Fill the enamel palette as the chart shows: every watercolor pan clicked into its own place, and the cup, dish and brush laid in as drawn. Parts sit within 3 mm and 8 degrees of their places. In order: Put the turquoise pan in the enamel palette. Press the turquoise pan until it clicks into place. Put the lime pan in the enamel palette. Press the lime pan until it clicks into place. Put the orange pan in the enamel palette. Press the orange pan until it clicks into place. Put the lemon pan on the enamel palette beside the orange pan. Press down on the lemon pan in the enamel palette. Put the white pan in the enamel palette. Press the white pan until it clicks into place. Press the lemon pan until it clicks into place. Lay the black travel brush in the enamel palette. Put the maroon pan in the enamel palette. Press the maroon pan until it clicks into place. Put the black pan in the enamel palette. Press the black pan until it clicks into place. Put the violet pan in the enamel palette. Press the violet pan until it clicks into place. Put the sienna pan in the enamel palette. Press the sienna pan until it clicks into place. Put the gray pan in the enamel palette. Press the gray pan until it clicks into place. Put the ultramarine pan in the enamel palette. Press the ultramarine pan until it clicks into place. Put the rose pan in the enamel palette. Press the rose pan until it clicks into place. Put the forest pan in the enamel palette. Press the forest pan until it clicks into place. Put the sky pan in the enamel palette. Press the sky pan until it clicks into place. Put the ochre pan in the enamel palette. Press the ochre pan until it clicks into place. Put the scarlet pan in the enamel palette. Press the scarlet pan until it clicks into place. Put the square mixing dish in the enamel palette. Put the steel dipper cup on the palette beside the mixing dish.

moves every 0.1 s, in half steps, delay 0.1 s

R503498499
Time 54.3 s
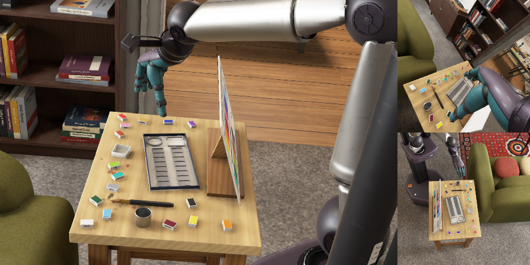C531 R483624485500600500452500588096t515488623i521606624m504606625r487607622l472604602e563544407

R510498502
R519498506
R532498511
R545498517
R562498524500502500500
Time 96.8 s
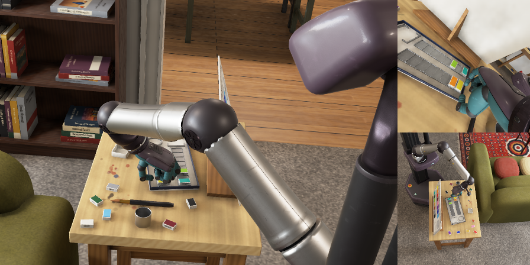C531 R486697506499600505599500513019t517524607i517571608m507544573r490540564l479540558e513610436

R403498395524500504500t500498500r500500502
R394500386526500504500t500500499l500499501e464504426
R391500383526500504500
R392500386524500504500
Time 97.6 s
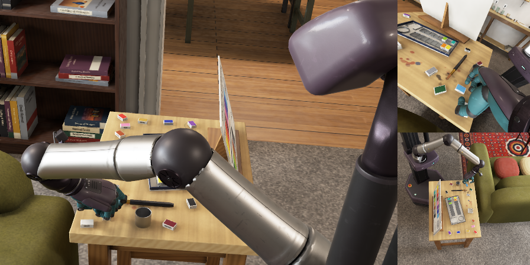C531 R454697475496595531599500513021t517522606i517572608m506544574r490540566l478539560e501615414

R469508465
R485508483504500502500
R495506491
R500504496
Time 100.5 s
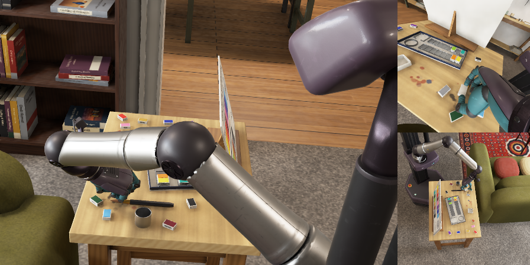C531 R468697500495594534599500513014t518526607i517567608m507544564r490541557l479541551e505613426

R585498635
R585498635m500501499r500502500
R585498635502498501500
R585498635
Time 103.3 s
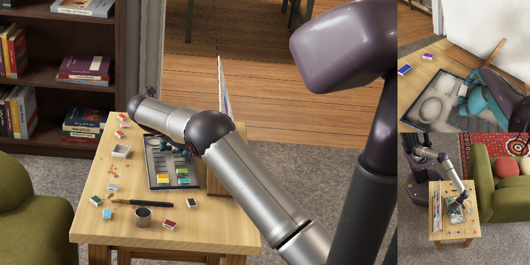C531 R501701553495594534599500516020t518522607i517570608m507545563r490543556l478542551e515625454

R500476500t500506499i500495500
R498486499t500509500i501495500
R498498499t500502500i501495500
R500504500
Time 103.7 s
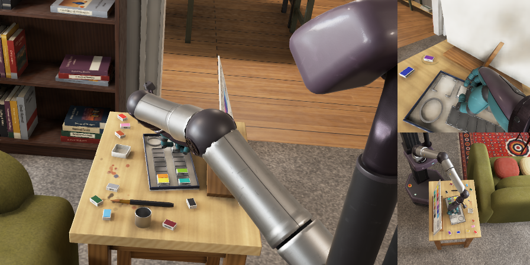C531 R500699553495594534599500516010t518529607i518565608m507544574r490540566l479539559e516624454

R501512498t500500499
R503520499t500502500
R503526499t500503500
R503530499t500501499i500498499m500500499
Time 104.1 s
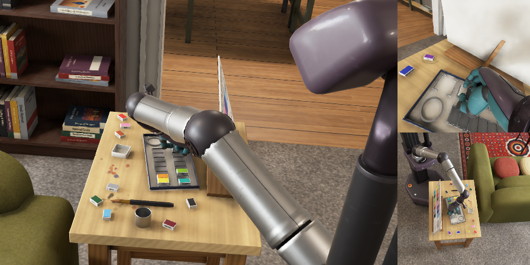C531 R500700553495594534599500516007t518531606i518561608m507544575r490540566l479539560e515625454

R503530499t500503499i501495498m500500497r500500497l500501498
Rt500506498i501492497l501500497
Rm500500497r500500497l501500497
Ri500495500m500500497r500500497l501500497
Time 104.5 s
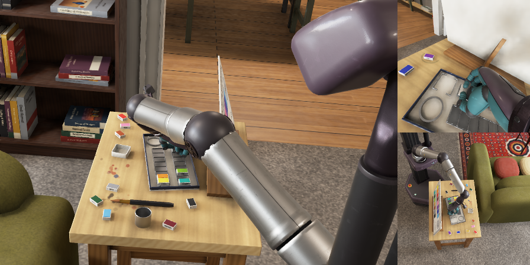C531 R500701553494594535599500516001t519534603i519556604m507544572r490540564l479539557e515626455

Ri499500502m500500497r500500497
Rt499501503i499503503m500500497r500500497l500500498
R507516499t499500503l500500498
R507498499t499498503i499505503m499500500r500501500l501500500e507496505
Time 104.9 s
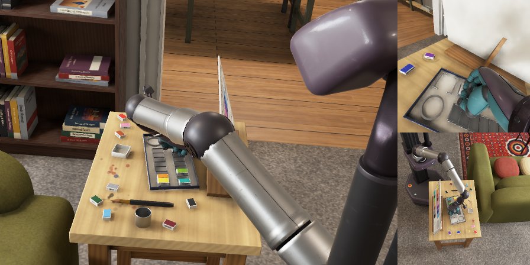C531 R499701553494594535599500516000t519537602i519554603m507544568r490540560l479539555e515626455

R508478497t498495504i498508504m500500502r500500502l500500502
R504468486496500498500t498494504i498509504m500500502r500500506l499501504
R499464471494500500500t498497503i499504503m500500502l500501504
R492472442487500499500t500500501m500500502l500500503
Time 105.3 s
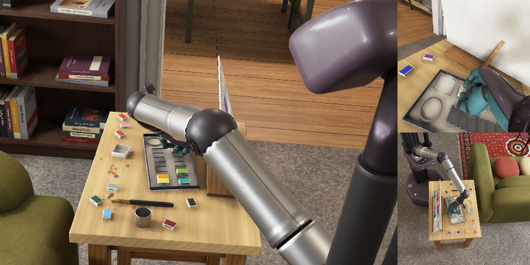C531 R500699553495594533599500516006t518532606i518562607m507544570r490540564l478540557e516625455

R486484418479500498500t500501500m500500502
R481492395474500496500m500500502
R477496378470500494500m500500502
R477496369467500495500m500500502
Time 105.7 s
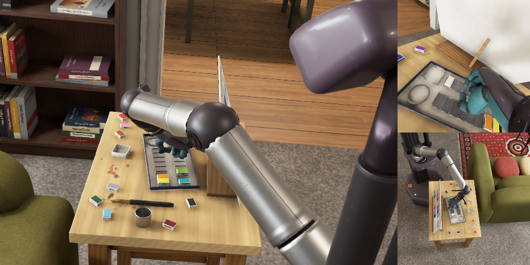C531 R497696537496598521599500516005t517533607i518562608m506544572r490540566l479539559e516616448

R478498372467500495500m500500502
R482498386472500495500
R486498408476500496500
R490502435482500497500
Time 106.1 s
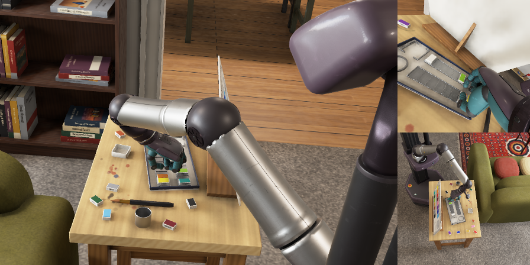C531 R493696519499600507599500516005t517533606i518562608m506544574r490540566l479539559e516612442

R494506458
R498508478
R502508490
hold
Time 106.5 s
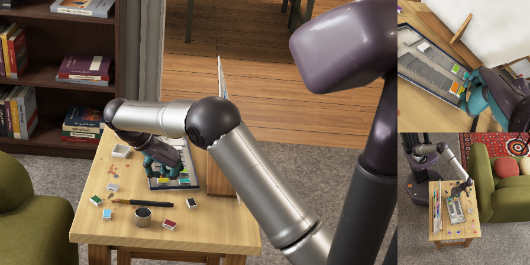C531 R492697512500600501599500516005t517533606i518562608m506544574r490540566l479539559e515610440

hold
hold
hold
R502504501
R502512501
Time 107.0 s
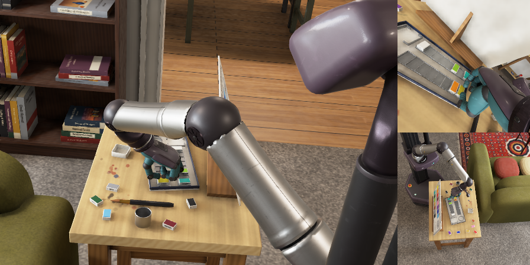C531 R492698512500600500599500516005t517533606i518562608m506544574r490540566l479539559e515610440

R502520501
R503526499
R503530499
R501538498
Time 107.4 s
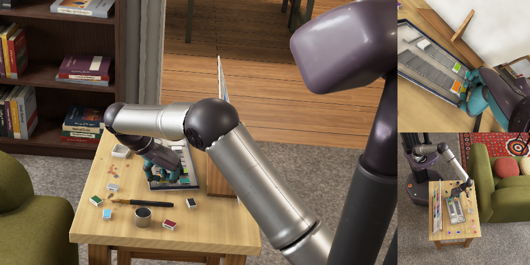C531 R492700512500600501599500516005t517533606i518561606m506544574r490540566l479539559e514612441

R501538498
Rt501502500i500499501
Rt501504500i500497501m500500497r500500498l500500498
Rt501507499i501494500r500500497l501500497
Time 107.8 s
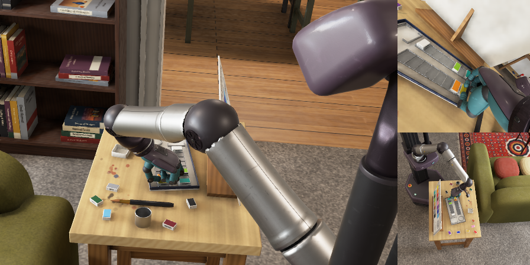C531 R492701512500600502599500516004t517534604i518561604m506544574r490540566l479539559e514612441

Rm500500497
Rm500500497r500500497l501501498
R496528500t501502501i500496502l500500498
R496516500t501499502i500499503m500500499r500500499l500500499
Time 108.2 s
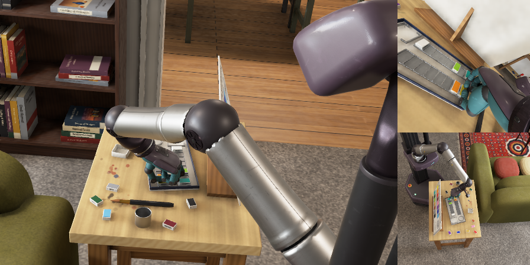C531 R493701512500600502599500515000t517539602i519559602m507544570r490540562l479540556e514612441

R496502500t500494504i499503505m500500502r500500502l500500502
R496490500t500491504i498506505m500499504l500500503
R496480498t500494504i499504505m500500505r500500504l500499504
R504482486i499501503
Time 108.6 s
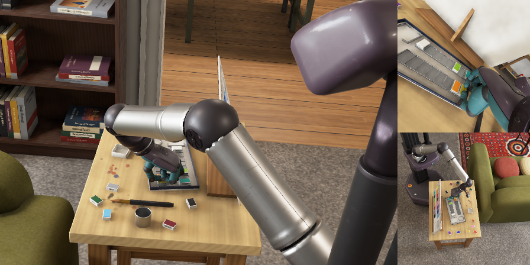C531 R492700512500600501599500516005t517533605i518562606m507543573r490540564l479539558e514612440

R512484477t500502500i500499501m500500501r500500501l500500501e515476491
R514490471t501506498i501495498m500500497r500501498l500501498
R512498472t500499500i500499500m499500500r499500500l500500501
R506504481t500498501r500500501l500500501
